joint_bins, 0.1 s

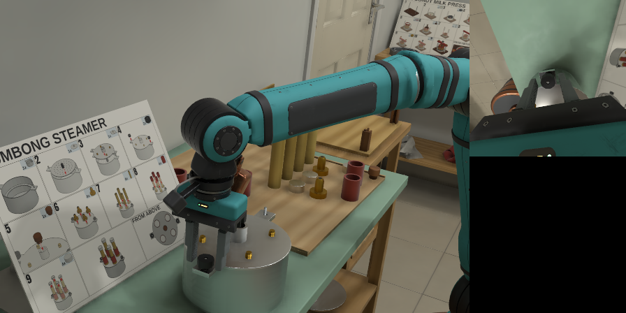R joints -59 16 82 0 82 143, 452 652 942, 0 0 -100, 99 10 0, 42. Camera -23 1442 1514, 45 -81 -39, -86 -51 7

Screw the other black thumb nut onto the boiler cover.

129 126 127 128 131 122 98
